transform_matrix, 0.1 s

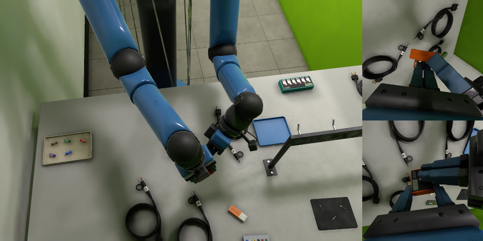R 627 103 160, -4 28 -96, -39 88 27, 54. L 586 106 154, 36 -56 -75, 70 -37 61, 9. Base. Camera 907 9 991, -48 5 -87, 9 100 1
right matrix: -0.919 -0.393 -0.039 0.627 -0.388 0.879 0.279 0.103 -0.076 0.271 -0.960 0.160; gripper: 0.054
left matrix: 0.614 0.703 0.359 0.586 0.745 -0.366 -0.557 0.106 -0.260 0.609 -0.749 0.154; gripper: 0.009
base: 0.000 0.000 0.000

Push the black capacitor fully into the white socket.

right matrix: -0.917 -0.396 -0.058 0.625 -0.396 0.877 0.273 0.101 -0.057 0.273 -0.960 0.162; gripper: 0.045
left matrix: 0.607 0.704 0.369 0.586 0.754 -0.363 -0.547 0.107 -0.252 0.610 -0.751 0.153; gripper: 0.000
base: 0.000 0.000 -0.001
